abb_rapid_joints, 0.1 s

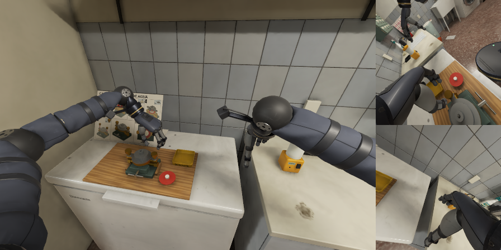R joints 91 17 -74 98 -124 97 -106, 561 5 222, 0 0 -100, 100 0 0, 96, tips 15 -12 123, 21 106 124, 4 106 125, -13 107 122, -28 104 102. L joints 90 66 -83 79 124 -84 -71, 523 369 166, 0 0 -100, -11 99 0, 42, tips 15 -18 124, 24 -76 125, 6 -76 125, -10 -40 66, -21 -39 60. Torso joints 672. Base. Camera 133 37 556, 78 34 -52, 40 -92 0
T_ROB_R: MoveAbsJ [91.0,16.9,-74.5,97.7,-123.7,97.3,-106.2], vmax, fine, tool0;
T_ROB_R: g_MoveTo 96.0;
T_ROB_R: Set_thumb [14.9,-12.0,123.1];
T_ROB_R: Set_index [21.1,105.6,124.2];
T_ROB_R: Set_middle [3.9,106.3,125.3];
T_ROB_R: Set_ring [-12.6,106.7,121.6];
T_ROB_R: Set_little [-28.2,104.4,102.2];
T_ROB_L: MoveAbsJ [90.3,66.5,-83.3,78.8,123.7,-84.3,-71.1], vmax, fine, tool0;
T_ROB_L: g_MoveTo 42.4;
T_ROB_L: Set_thumb [15.1,-18.4,124.2];
T_ROB_L: Set_index [23.7,-76.0,125.3];
T_ROB_L: Set_middle [5.8,-75.7,125.0];
T_ROB_L: Set_ring [-9.9,-40.3,66.1];
T_ROB_L: Set_little [-21.5,-39.1,59.9];
Set_torso [671.7];
Set_base [0.0,0.0,0.0];

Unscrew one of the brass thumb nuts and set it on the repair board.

T_ROB_R: MoveAbsJ [91.2,16.8,-74.3,97.6,-123.6,97.5,-106.3], vmax, fine, tool0;
T_ROB_L: MoveAbsJ [90.0,58.5,-84.7,68.4,125.0,-98.3,-92.9], vmax, fine, tool0;
T_ROB_L: g_MoveTo 42.5;
T_ROB_L: Set_thumb [15.2,-18.3,124.2];
T_ROB_L: Set_middle [5.8,-75.8,125.0];
T_ROB_L: Set_ring [-9.9,-40.6,66.2];
T_ROB_L: Set_little [-21.1,-38.3,59.5];
Set_torso [669.5];
Set_base [-0.1,0.0,0.0];
